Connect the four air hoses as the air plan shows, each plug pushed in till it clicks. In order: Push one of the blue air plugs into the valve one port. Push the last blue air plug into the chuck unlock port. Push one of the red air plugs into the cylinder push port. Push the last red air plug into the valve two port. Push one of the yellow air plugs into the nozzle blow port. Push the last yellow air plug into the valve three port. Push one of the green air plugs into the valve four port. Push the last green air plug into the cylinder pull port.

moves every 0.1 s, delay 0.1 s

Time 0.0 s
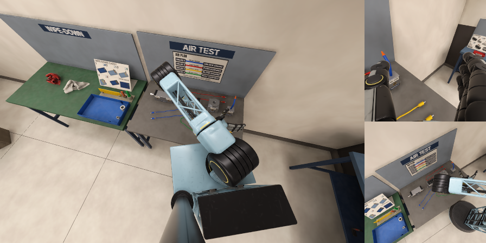C563 R602719366591511540541490409152t500408676i530590678m500590678r470590678e479620375

hold
Ri500503499r500503499
Ri500513494r500513494
Ri500520490r500520490
Ri500528482r500528482
Ri500522485r500522485
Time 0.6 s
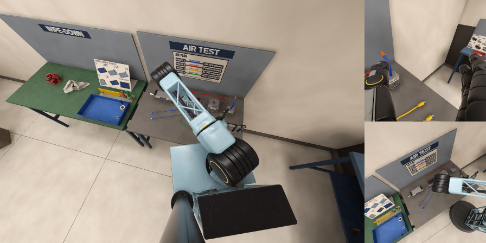C563 R602719366591511540541490409152t500408676i530605671m500590678r470605671e479620375

Ri500515489r500515489
Ri500507494r500507494
hold
Ri500501499r500501499
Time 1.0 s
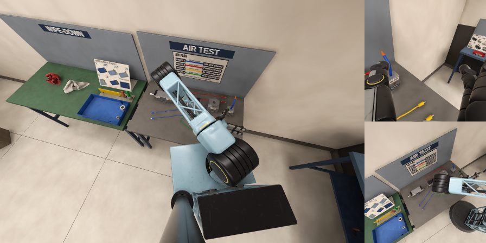C563 R602719366591511540541490409152t500407676i530622660m500590678r470622660e479620375

R494502502500500502500t500504500m500497500
R486504505499500504500t500507500m500493500
R475507508498500508500t500510500m500490500
R468510511498500512500t500511500m500489500
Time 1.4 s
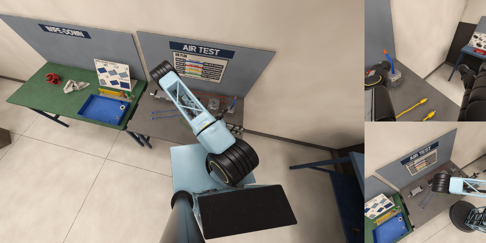C563 R599720367590515540541491409149t500413676i530622659m500585679r470622659e478617374

R473508509498500511500t500510499m500490499
R486504505t500508499m500490499
Rt500506499m500490499
R500501500500499501500t500506500m500489500
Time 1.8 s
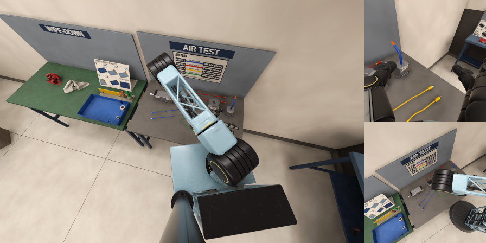C563 R590723370588526539542494409124t500424676i530623659m500571678r470623659e477606373

R500500500t500507500m500489500
Rt500508500m500488500
R498500501500500502500t500509500m500488500
R488504504499499508500t500509500m500488500
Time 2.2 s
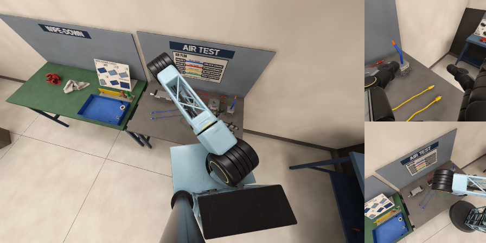C563 R590723370588527540543495410103t500431676i530623659m500558678r470623659e477606373

R479507507497498516500t500509500m500488498e515460502
R476507508497498520500t500509500m500488492e523452503
R479506508497497521500t500509500m500489488e530452505
R481506507497497521500t500509500m500490485e535456506
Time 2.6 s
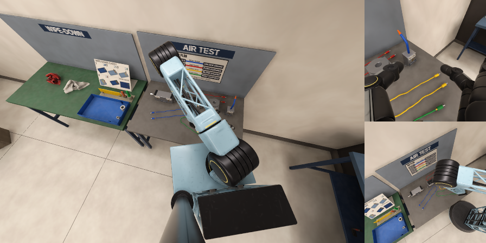C563 R582726373579545541545501411078t500441676i530623659m500542673r470623659e482594373

R482505506497496521500t500509500m500490490
R484504506497496521500t500510496m500490494
R485505506497496521500t500511491m500492498
R485505506498497522500t500511486m500497499
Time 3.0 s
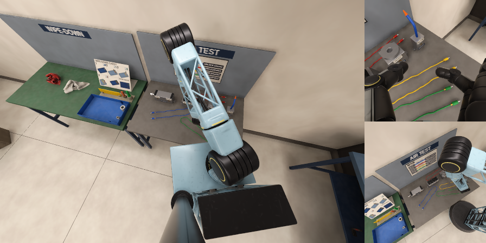C563 R574729375562566542548511413055t500452674i530623659m500530661r470623659e496578376

R485505506498497522500t500511485m500497500
R485505506497496522500t500510489
R486505505497496521500t500508494
R489504504498497516500t500507499
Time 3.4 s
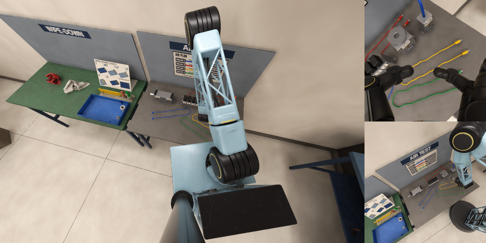C563 R567732378539582542547522414037t500466658i530623659m500526660r470623659e519565378

R493502503499498511500t500496504m500498499
R494502502499498508500t500498503i500499500m500492497r500500499
R496502501499498507500t500503500i500503497m500500499r500503497e534494500
R496503501499499507500m500502501e545496500
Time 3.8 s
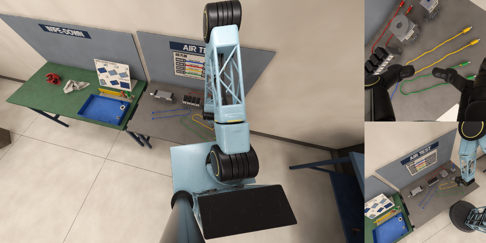C563 R563733379525587542545527415033t500466660i530621660m500522659r470621660e535561379

R497502501499499507500i500505496e558496499
R496502501499499507500i500505496e566498497
R496502501499498507500i500503497e569500494
R495502501500498507500i500501499e568503492
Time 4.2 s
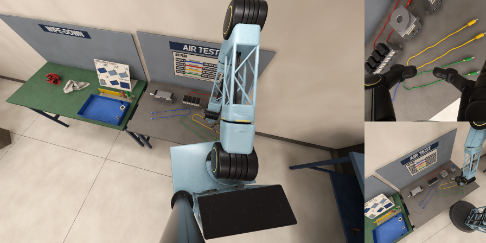C563 R561733379517590541543530415031t500471658i530624657m500525660r470622659e554559378

R495502502500499507500i500501499e567506490
R495502502499499508500e564508487
R496503502499499508500e563509486
R496502502500498508500e562512483
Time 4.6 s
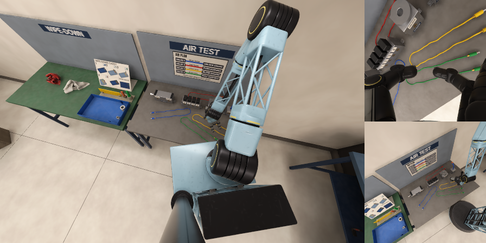C563 R559734380509591540542533415031t500471658i530623658m500526660r470622659e579561375

R494503502500498508500e564516481
R494503502499498509500e566518476
R493503502499498510500e564520474
R494503502500498510500e559522474
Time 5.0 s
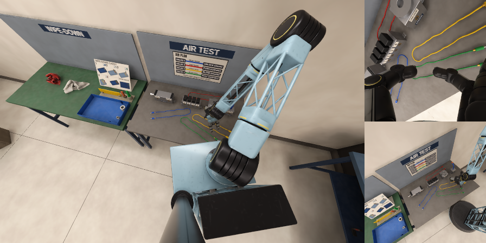C563 R556735381497592539539537416031t500471658i530623658m500526660r470622659e608568366

R492503502500498510500e558525472
R491504503499498512500e560530467
R490505503499498514500e560533463
R489505504499498516500e557536461
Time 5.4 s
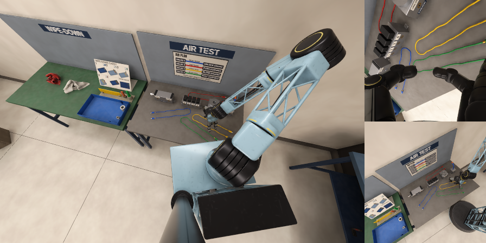C563 R552736383482591538535542416031t500471658i530623658m500526660r470622659e629578355

R485506504498497518500e557543457
R481507506498497520500e554550457
R477509508498497522500e547558460
R470512510499497522500e536566469
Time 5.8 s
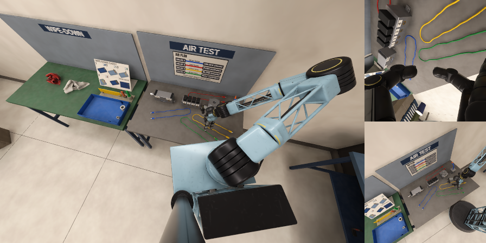C563 R545738385462586535528546416031t500471658i530623658m500526660r470623659e644590343

R461514514498498520500e521567485
R454516516498499517500
R449517517498500513500
R446519517498501510500e492566513
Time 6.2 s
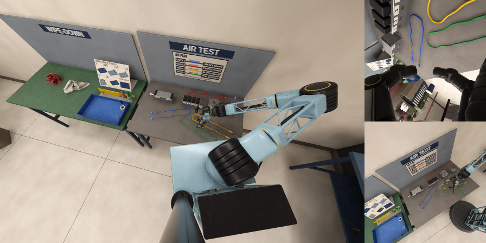C563 R529743390441575531518550415031t500471658i530623658m500526660r470623659e653614338

R444519518497501506500e486571514
R444519518497502503500e479565519
R444518518496502499500e466547533
R445517517495502497500
